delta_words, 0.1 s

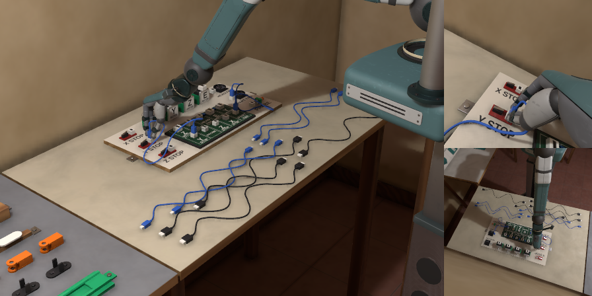R -198 823 1562, -21 96 -19, -72 -2 70, 0, tips 15 36 124, 16 56 126, 6 45 63. Base. Camera 867, 0 49 87, 100 1 0

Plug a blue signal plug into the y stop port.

R right 1 down 11 near 1 tipaway 1 ccw 1 tipright 1t506542476i508458473m500500500 B500500500
